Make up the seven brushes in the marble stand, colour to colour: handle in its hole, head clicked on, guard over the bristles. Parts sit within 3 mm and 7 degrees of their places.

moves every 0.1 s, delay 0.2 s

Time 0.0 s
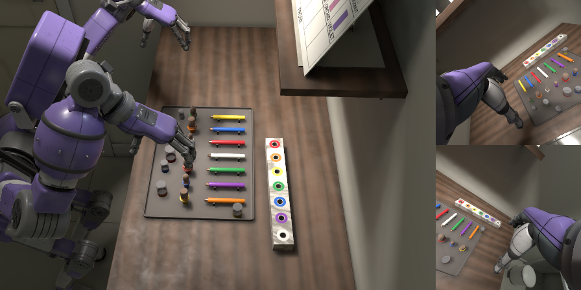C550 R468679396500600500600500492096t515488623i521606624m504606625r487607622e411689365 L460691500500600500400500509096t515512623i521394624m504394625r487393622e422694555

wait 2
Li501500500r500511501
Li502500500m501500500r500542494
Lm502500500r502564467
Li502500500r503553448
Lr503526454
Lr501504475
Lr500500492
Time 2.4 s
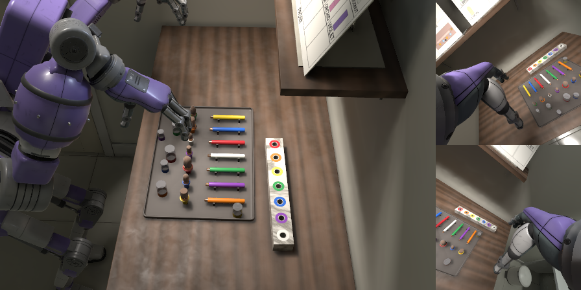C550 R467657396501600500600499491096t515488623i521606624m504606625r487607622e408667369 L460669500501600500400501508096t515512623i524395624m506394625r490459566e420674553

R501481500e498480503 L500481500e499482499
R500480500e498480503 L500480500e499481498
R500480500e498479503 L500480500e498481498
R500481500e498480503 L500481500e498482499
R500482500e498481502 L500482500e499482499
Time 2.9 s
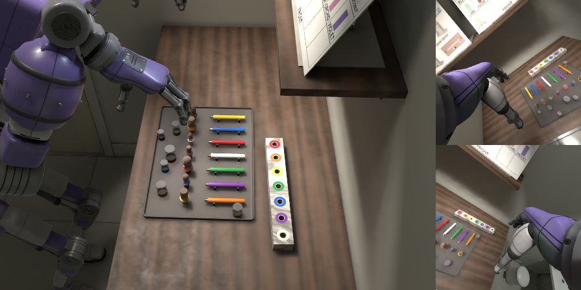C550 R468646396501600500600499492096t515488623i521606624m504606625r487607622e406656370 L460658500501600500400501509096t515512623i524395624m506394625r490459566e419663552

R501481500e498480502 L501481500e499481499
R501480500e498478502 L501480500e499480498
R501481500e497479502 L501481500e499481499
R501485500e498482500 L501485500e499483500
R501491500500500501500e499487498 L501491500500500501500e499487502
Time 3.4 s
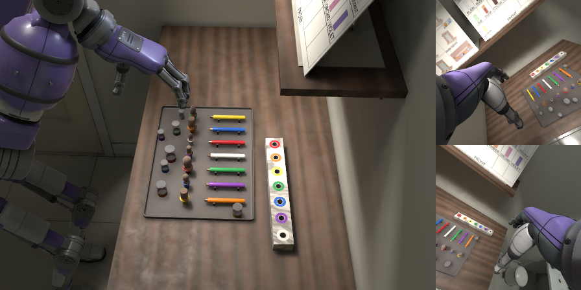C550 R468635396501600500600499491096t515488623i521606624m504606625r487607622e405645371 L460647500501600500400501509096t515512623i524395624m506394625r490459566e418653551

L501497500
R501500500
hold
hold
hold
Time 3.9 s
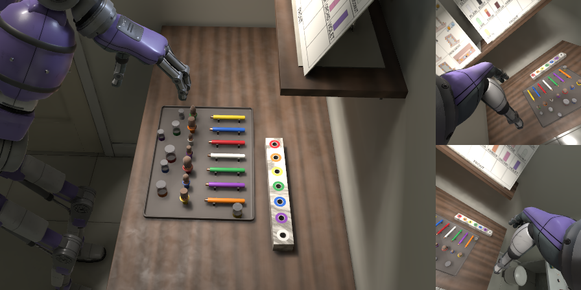C550 R468632396500600500600500491096t515488623i521606624m504606625r487607622e405640371 L460644500500600500400500509096t515512623i524395624m506394625r490459566e418648551

R498509500
R497521500500499500500
R495532498500498500500
R493539498500497500500
R492545499500499500500
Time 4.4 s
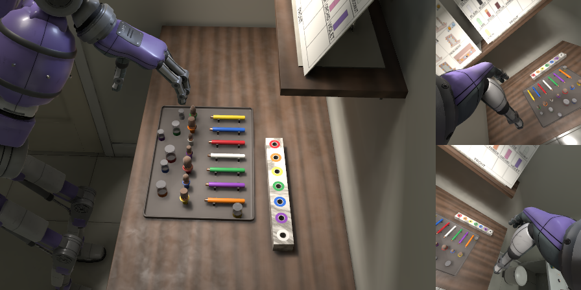C550 R468636396500600500600500492096t515488623i521606624m504606625r487607622e405643368 L460643500500600500400500509096t515512623i524395624m506394625r490459566e417648551

R492548500501502500500e486524473
R492549500501505501500e484521476
R491549500501508501500e486521480 L500500500
R492549500500509500500
R492547499500509500500
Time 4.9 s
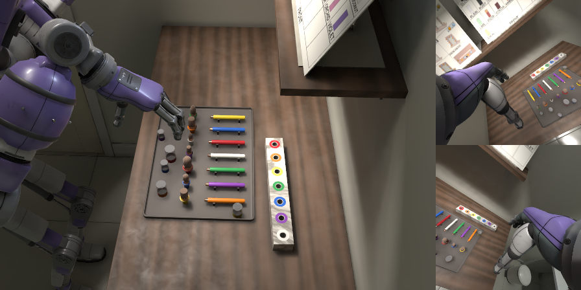C550 R464659396500600500600500491096t515488623i521606624m504606625r487607622e399657354 L460643500500600500400500509096t515512623i524395624m506394625r490459566e417648551

R492546499500508501500
R493541500500506501500
R495532500500503500500
R496523499500502500500
R498512499
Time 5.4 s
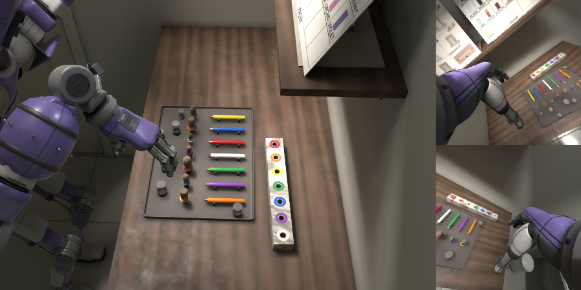C550 R459686395500600500597500475096t515488623i521606624m504606625r487607622e394669346 L460643500500600500400500509096t515512623i524395624m506394625r490459566e417648551

hold
hold
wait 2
B501499501
B502496502
B505490505
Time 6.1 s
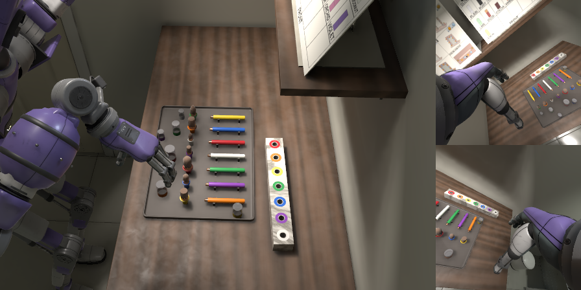C550 R458691395500600500597500474096t515488623i521606624m504606625r487607622e393671345 L460643500500600500400500509096t515512623i524395624m506394625r490459566e418648551

B507485508
B510480511
B512476513
B514472515
B516470517
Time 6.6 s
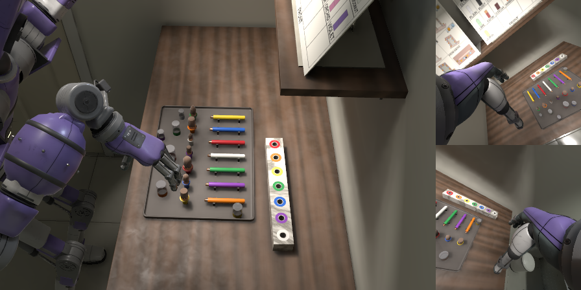C550 R462690392500600500597500476096t515488623i521606624m504606625r487607622e398671340 L462643496500600500400500506096t515512623i524395624m506394625r490459566e418648547

B517467519
B518465520
B519463520
B520462520
B519463520
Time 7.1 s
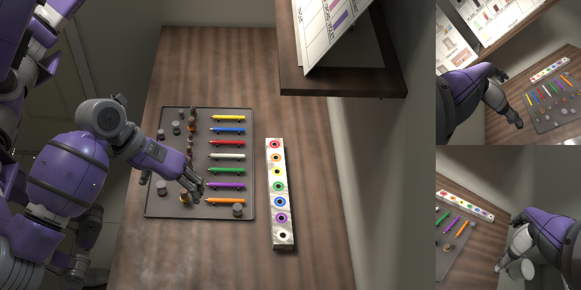C550 R475690382500600500599500483096t515488623i521606624m504606625r487607622e417671324 L467643486500600500400500499096t515512623i524395624m506394625r490459566e420648531

B519464520
B518466520
B517467518
B515470516
B514473515
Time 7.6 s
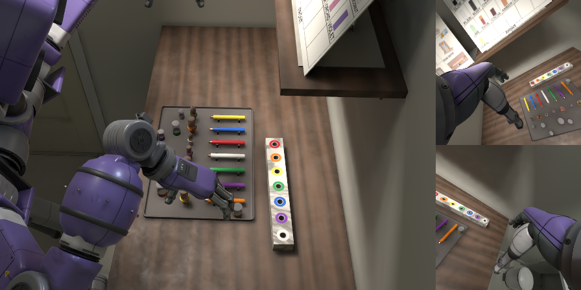C550 R490690372500600500600500491096t515488623i521606624m504606625r487607622e435671310 L474643475500600500400500492096t515512623i524395624m506394625r490459566e423648517

R499500501 B512477513
B509482510
B507487507
B504491505
hold
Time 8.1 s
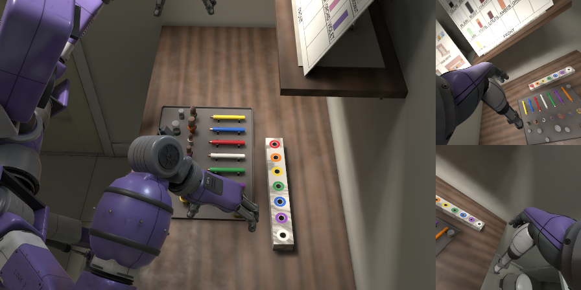C550 R500691366500600500600500495096t515488623i521606624m504606625r487607622e447671303 L479643468500600500401500487096t515512623i524395624m506394625r490459566e426648509

hold
hold
hold
hold
hold
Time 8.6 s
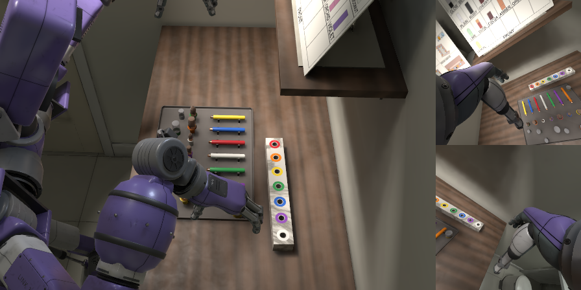C550 R500691366500600500600500496096t515488623i521606624m504606625r487607622e448671302 L479643468500600500401500486096t515512623i524395624m506394625r490459566e426648508

hold
hold
R496503493500499500500 L502511499501502500500t500495501i500508501m500505500e496504506
R491506484500497500500 L504524498501505499500t500490501i500514501m500511500e492511513
R486509475500494500500 L505538497502509498500t500489501i500514501m500512500e492521518
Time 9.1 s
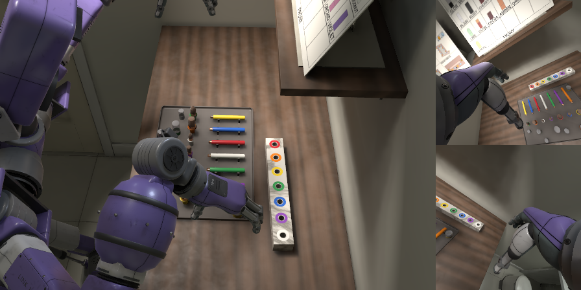C550 R500691365500600500600500496096t515488623i521606624m504606625r487607622e448671302 L479644468500600500401500487096t515512623i524395624m506394625r490459566e426648508

R482511470500492500500 L506546496502512498500t500487500i500511500m500512500e492528520
R480511468500491500500 L507551496503515498500t500488500i500511500m500512500
R481511469500491500500 L507552496504518498500t500487500i500511500m500512500
R485509475500494501500 L506547496504519497500t500486500i500511500m500512500
R489506482500497501500 L506543497504519497500t500488500i500512500m500512500
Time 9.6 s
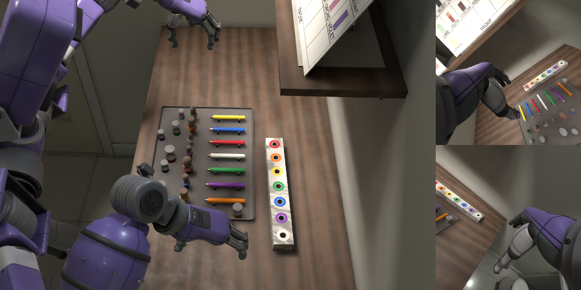C550 R492696351501600500600499509096t515488623i521606624m504606625r487607622e433676290 L483666466504600505400504508065t515494624i524415626m506412625r490459566e422659517

R495503491 L506537497503519497500t500490500i500505500m500511500
L506535497503519497500t500498500i500505500m500505500
L505533498504519497500t500498500m500504500
L504532498504519497500t500501500i500501500m500501500
L504531497504518497500t500491499i499505499m500505499r500500499
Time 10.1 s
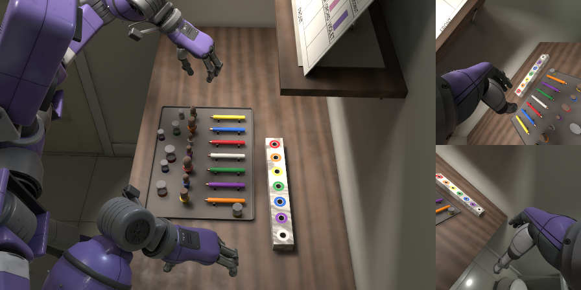C550 R488698344500600500599500513096t515488623i521606624m504606625r487607622e422679285 L486687464512599509410507542038t515481624i524427626m506427625r490459566e418674523

L504531497504518497500t500499500i500501500m501501500r500501500
L505530498504518497500t500495499i500503499m500503499
L505531498504519497500t500502500i500498500m500498500
L505531498503520497500i500498500
L505530498503519497500
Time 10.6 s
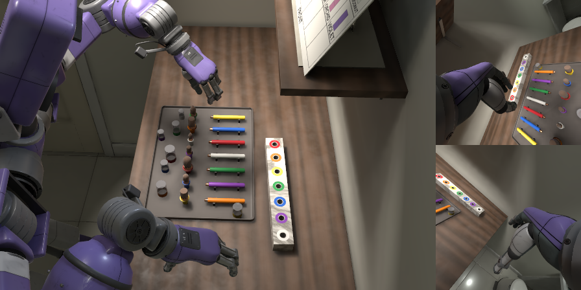C550 R488698344500600500599500513096t515488623i521606624m504606625r487607622e422679285 L489704463521597511430507571031t515476624i524431625m506430625r490460566e414682526

L505530498503519497500
L505531497503519497500
L506532497503519497500
L507532497503519497500e506510496
L508535496503519497500e508511495
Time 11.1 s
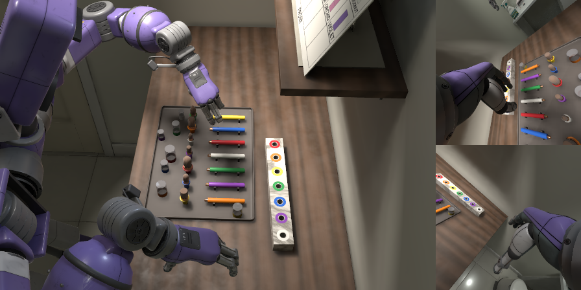C550 R488698344500600500599500513096t515488623i521606624m504606625r487607622e422679285 L492722461531595507463505593034t515478624i524429625m506428625r490460566e414692526

L509538495503519497500
L511542494503519498500
L512542494503517498500
L509535495502512498500
L506527496501508498500
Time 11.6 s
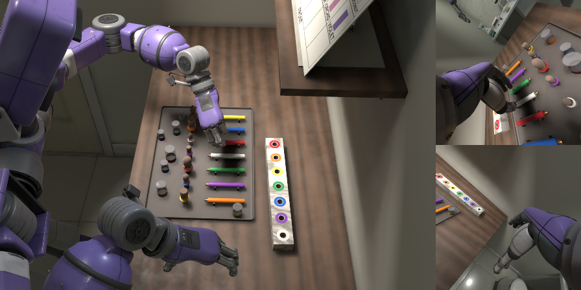C550 R488698344500600500599500513096t515488623i521606624m504606625r487607622e422679285 L497741459536593501493502600034t515478624i524429625m506428625r490460566e419698523

L503514498501504499500
hold
hold
hold
hold
hold
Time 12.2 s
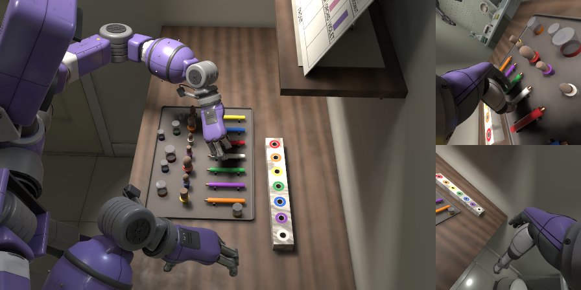C550 R488698345500600500599500513096t515488623i521606624m504606625r487607622e422679285 L499750457537593499504500600034t515478624i524429625m506428625r490460566e422704519

L501508500t500496500i500504500m500504500
L502517500499501500500
L502520500i500505500m500504500e500505498
L500516500t500497500i500505500m500504500
L500509500t500497500i500505500m500504500
Li500505500m500504500
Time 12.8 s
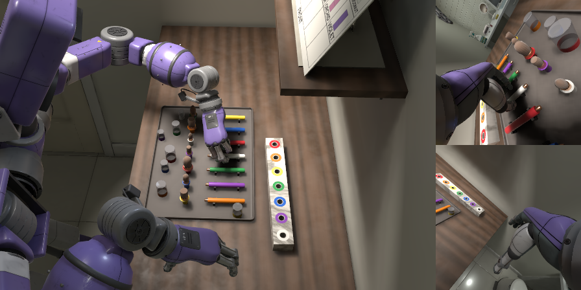C550 R488698345500600500599500513096t515488623i521606624m504606625r487607622e422679285 L500756457537593498505501600026t515474624i524433625m506432625r490460566e423706518

Lt500497500i500505500m500504500
Lt500497500i500505500m500504500
Lt500497500i500505500m500504500
Lt500497500i500505500m500504500
Lt500497500i500505500m500504500
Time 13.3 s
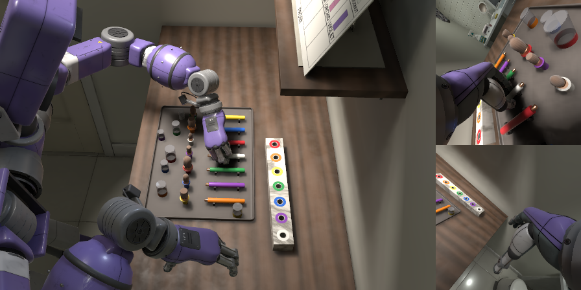C550 R488698344500600500599500513096t515488623i521606624m504606625r487607622e422679285 L500758457537593498505501600016t515471624i524440625m506438625r490460566e423706518

Lt500499500i500501499m500504500
Lt500501500i500500499m500504500
Lm500504500
Lt500493498i499506499m500502499r500499499
Lt501485496i498509498m500505497r500500497
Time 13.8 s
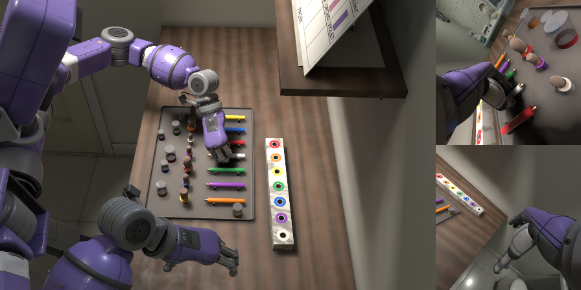C550 R488698344500600500599500513096t515488623i521606624m504606625r487607622e422679285 L500758457537593498505501600012t515470624i524442625m506443625r490460566e423706518

L500499500t502479493i498512496m500508495
L501494499500499500500r500500497
L503487495499498501500t502481494i498512496m499508496r500500497
L509482487496496504500i497511496r500500497
L514479479493493507500r500500497
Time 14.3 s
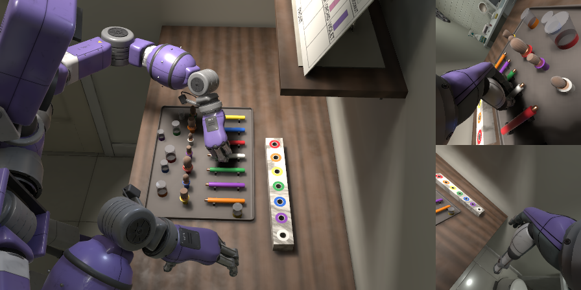C550 R488698345500600500599500513096t515488623i521606624m504606625r487607622e422679285 L500757457537593498504501600008t515467624i524444626m507444625r490460563e423706518

L517479476492491510500
L518479474490490512500r500499497
L516482477490489512500
L515485480490488511500
L514487482490488511500i497512495r500499498
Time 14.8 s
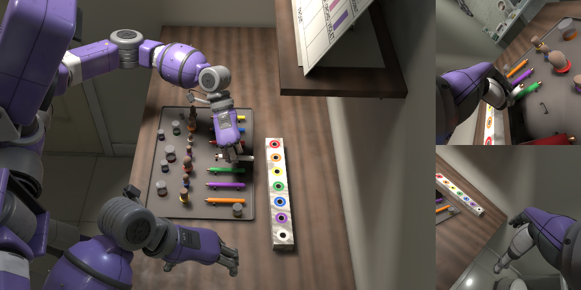C550 R488698344500600500599500513096t515488623i521606624m504606625r487607622e422679285 L507747446524596490490512599007t515467624i524444626m506444625r490460559e432704512

L512488483489489511500
L511489485489489511500e510497491
L511490486490489512500t504481493r499499499
L511491487490488512500
L510492487490488511500
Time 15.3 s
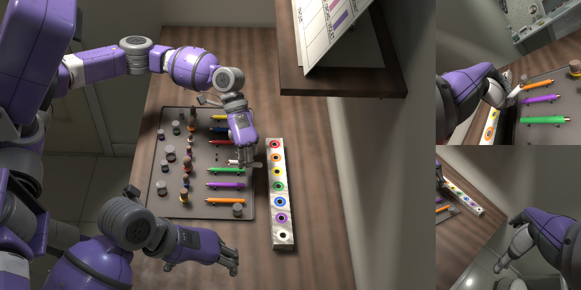C550 R488698344500600500599500513096t515488623i521606624m504606625r487607622e422679285 L513739436507597475466526590007t514467624i523445626m506444625r490458556e439704505

L510493487489489511500
L510493487489489512500
L509495487490489512500
L509495487490488511500
L510495487490488511500
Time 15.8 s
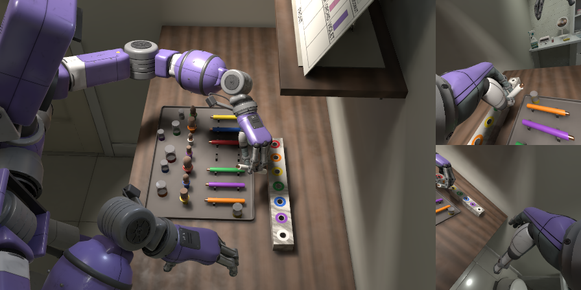C550 R488698345500600500599500513096t515488623i521606624m504606625r487607622e422679285 L518735428493590457442532575007t515467624i523444626m506444625r489457556e443704500

L510496486490489512500
L509498485489489512500
L509498484489488512500t503482494i498513495m500507497
L510499484490488511500
L510500482490489511500e505501491
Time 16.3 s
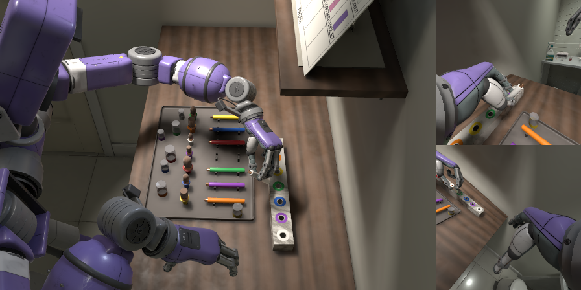C550 R488698344500600500599500513096t515488623i521606624m504606625r487607622e422679285 L523732419485576436419528552007t515467624i523444626m506444625r489457556e446707495

L511502481490489512500
L512502479490488512500
L512504476490488512500
L513505473490489511500
L514507470490489511500
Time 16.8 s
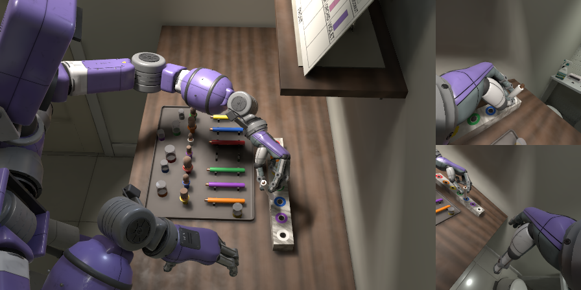C550 R488698344500600500599500513096t515488623i521606624m504606625r487607622e422679285 L529732410485561422407518532007t515467624i525445626m506444625r489457556e448708490

L515508469491490510500
L513508472493492508500
L510506478495494505500
L506504488497496503500
hold
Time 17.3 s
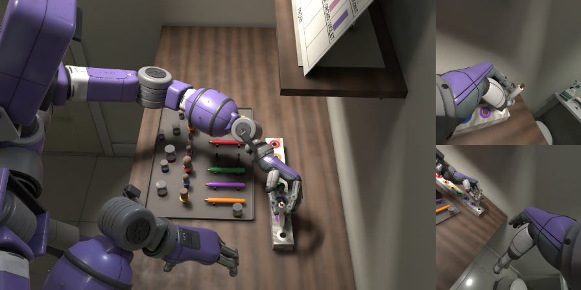C550 R488698344500600499599500513096t515488623i521606624m504606625r487607622e422679285 L536734394490544411401502512007t515467624i525445626m506444625r489457556e452711478

hold
Lt504481493i496513494m499506497
hold
L500504501500500502500e502497500
L500509502500500504500
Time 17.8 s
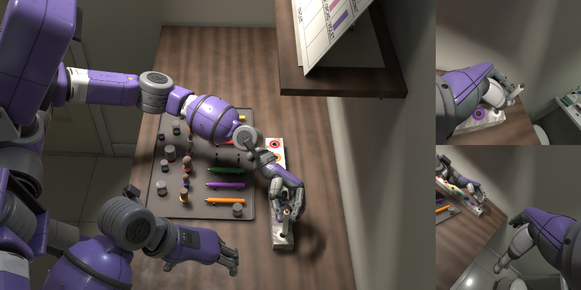C550 R488698345500600500599500513096t515488623i521606624m504606625r487607622e422679285 L538735391492541409400500509007t515467624i524445626m506444625r489457556e453711475

L501513502500500504500
L500515500
L500517500
L500516500
L500513500
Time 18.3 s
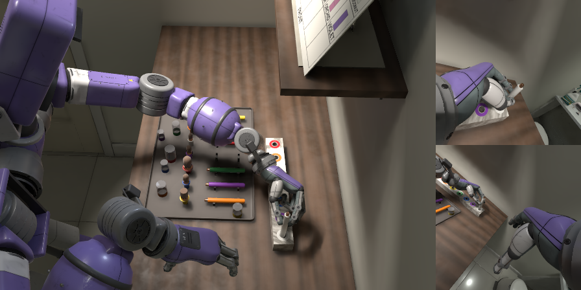C550 R488698344500600500599500513096t515488623i521606624m504606625r487607622e422679285 L538740391490541409401496509007t515467624i523444626m505444625r489457556e453713473

L500508500
hold
L500501500
hold
hold
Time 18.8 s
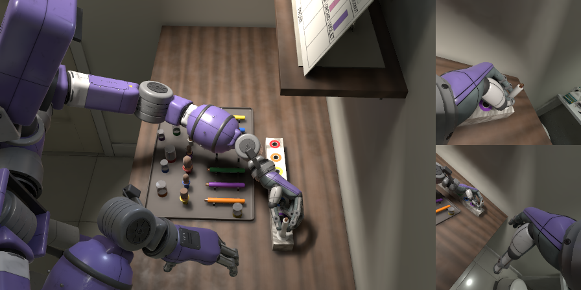C550 R488698345500600500599500513096t515488623i521606624m504606625r487607622e422679285 L538746391490541409400496509007t515467624i523444626m505444625r489457556e452716470

L500500500t502491498i499507498m500503499
Lt499500500i500501500m500501500
Lt500501500i500499500m500499500
L500500501t500501500i500498500m500498500
Lt501501500i500498500m500497500
L500498502t501502500i500497500m500497500
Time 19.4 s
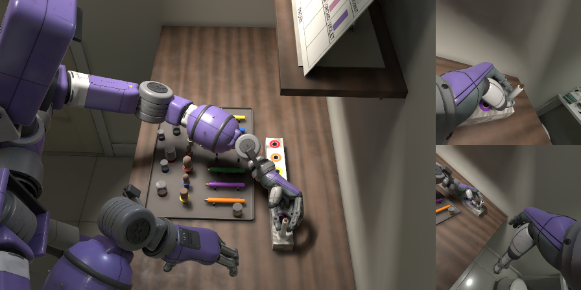C550 R488698344500600500599500513096t515488623i521606624m504606625r487607622e422679285 L538746391490541409400496509011t514469624i523443626m505443625r489457556e452716470

L500493507502502498500t501508500i500489500m500490500r500501504
L500487512504504496500t500510500i500487499m500488500r501502506
L496485517506506493500t500506500m501490500r501502508
L490486520508509490500
L487489520509511489500r500500504
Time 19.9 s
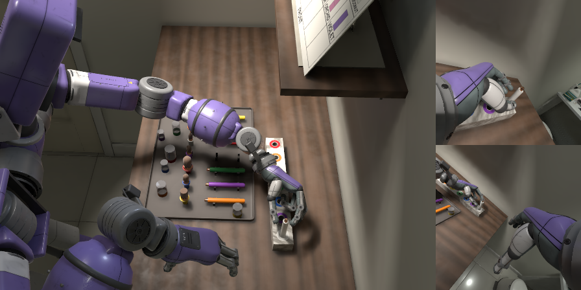C550 R488698344500600500599500513096t515488623i521606624m504606625r487607622e422679285 L537743395488545411401499513030t515477624i523432625m505432625r490459560e453715473

L486494517510512489500
L487497513510512489500i501500500r500500502
L487498511509511488500
L488498509509511488500e497494512
L488499509510511489500
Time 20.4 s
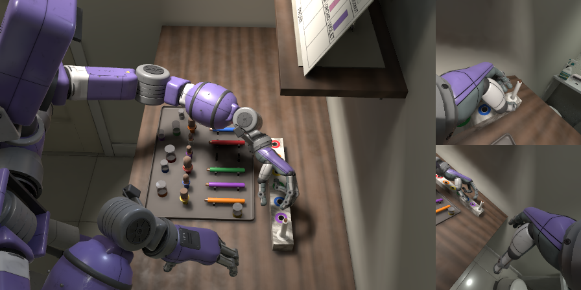C550 R488698344500600500599500513096t515488623i521606624m504606625r487607622e422679285 L530739405483562424407515533033t515477624i524429625m506429625r490459566e450711483

L489500508510512489500
L489501507510512488500
L490501507510511488500
L490501507510511489500
L490502507510512489500
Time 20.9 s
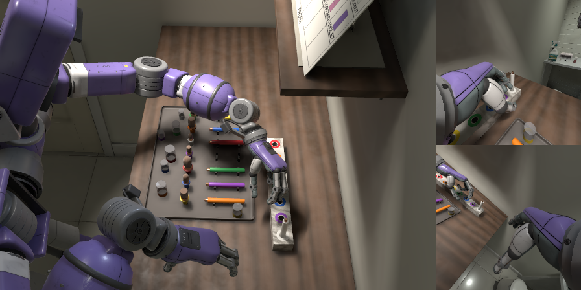C550 R488698344500600500599500513096t515488623i521606624m504606625r487607622e422679285 L524740410485579440421527555033t515477624i524429625m506429625r490460566e449709488

L490502507510512488500
L490502507509511489500
L491502507510511489500
L491503507510511489500e498492507
L490503507510511488500
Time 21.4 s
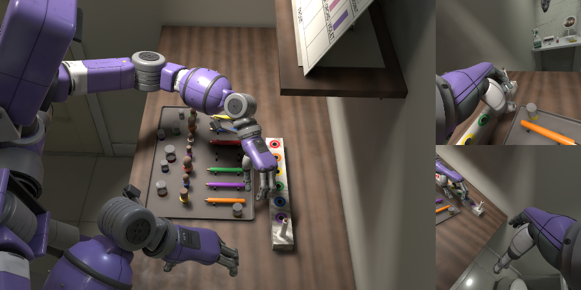C550 R488698345500600500599500513096t515488623i521606624m504606625r487607622e422679285 L519741414492590458441530575033t515477624i524429625m506429625r490460566e448707491

L490503508510512488500
L489503508510512488500
L488503508510511489500
L488504508510511489500
L487505509510511489500
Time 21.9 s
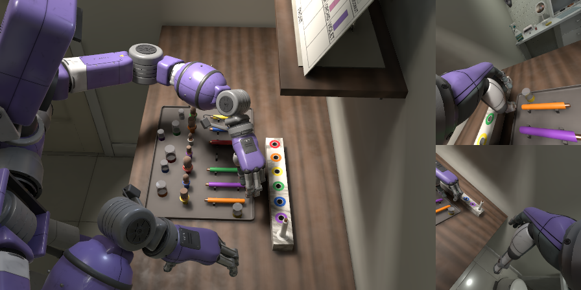C550 R488698344500600500599500513096t515488623i521606624m504606625r487607622e422679285 L514743419506597476465525590033t515477624i524429625m506429625r490460566e446704496

L486505509509511489500
L484506511510512488500
L482507512510512488500
L481507513509511489500
L480508514508509491500e486495517
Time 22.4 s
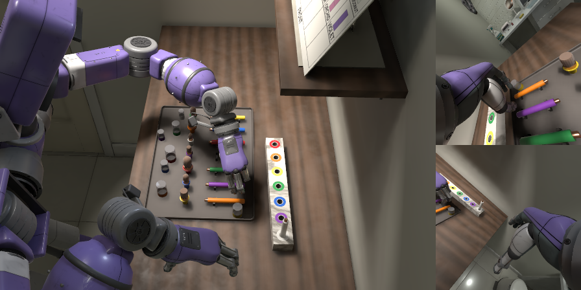C550 R488698344500600500599500513096t515488623i521606624m504606625r487607622e422679285 L506746426526596492491510599033t515477624i524429625m506429625r490460566e441702504

L482508513507507493500
L487506509505506495500
L492504505503504497500
hold
hold
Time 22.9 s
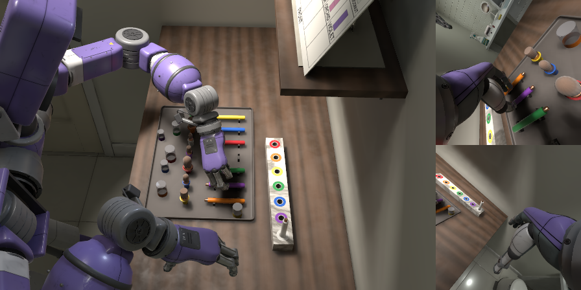C550 R488698345500600500599500513096t515488623i521606624m504606625r487607622e422679285 L499749431538593498504500600033t515477624i524429625m506429625r490460566e435701510

hold
L500510499t500495500i500504500m500505500
L501519499499500501500
L500521499m500505500
L500517500t500496500i500504500m500505500
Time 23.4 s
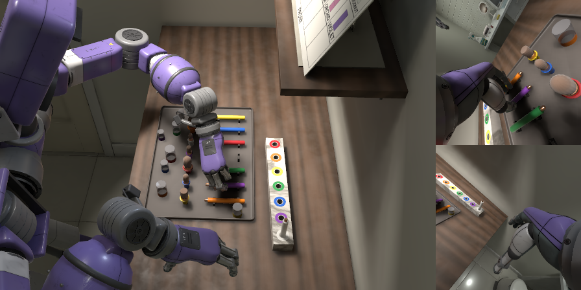C550 R488698344500600500599500513096t515488623i521606624m504606625r487607622e422679285 L499754431537593498505500600027t515474624i524431625m506432625r490460566e435703510

L500510500t500496500i500504500m500505500
Lt500496500i500504500m500505500
Lt500496500i500504500m500505500
Lt500496500i500504500m500505500
Lt500498500i500504500m500505500
